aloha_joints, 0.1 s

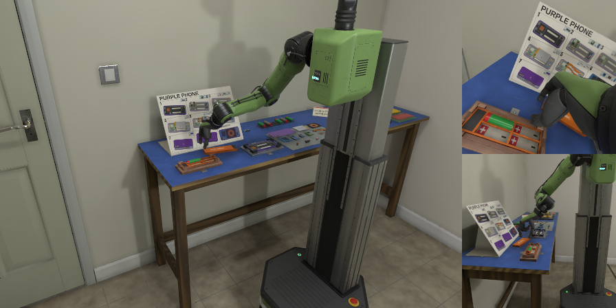R joints -16 43 112 -96 113, 347 -472 88, 18 -8 -98, -13 -99 6, 20, tips 15 23 124, 15 72 126, 6 43 74, -10 40 66. Torso joints 816. Base. Camera 1004 790 722, -49 -76 -44, -84 54 1
[-0.279, 0.758, 1.949, -1.677, 1.972, 0.21, 0.015, 0.023, 0.124, 0.015, 0.072, 0.126, 0.006, 0.043, 0.074, -0.010, 0.040, 0.066, 0.816, 0.000, 0.000, 0.000]

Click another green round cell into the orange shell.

[-0.286, 0.763, 1.953, -1.673, 1.980, 0.21, 0.015, 0.023, 0.125, 0.015, 0.073, 0.126, 0.006, 0.043, 0.074, -0.010, 0.040, 0.066, 0.816, -0.031, 0.001, -0.094]
